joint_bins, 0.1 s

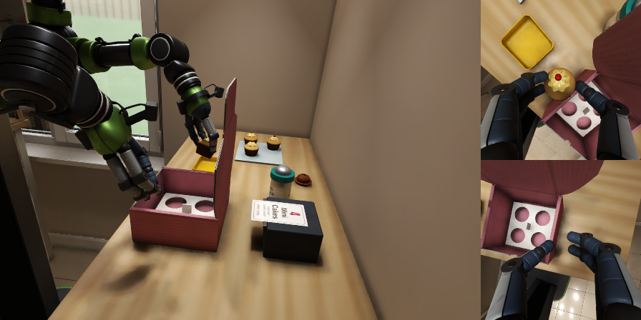R joints -9 -12 111 47 -86 67, 442 -60 163, 42 22 -88, 41 -91 -3, 20, tips 0 -19 145, 12 18 147, -12 18 147. L joints -4 -16 114 14 -58 133, 454 205 145, 19 23 -95, 75 -66 0, 42, tips 0 30 145, 12 -28 146, -12 -31 147. Torso joints 835. Base. Camera 672 -443 418, -17 89 -42, 97 22 8

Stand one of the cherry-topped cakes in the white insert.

128 128 128 128 128 128 39 128 128 128 128 128 128 128 128 128 114 135 120 114 131 149 54 128 128 128 128 128 128 128 128 128 128 128 128 128
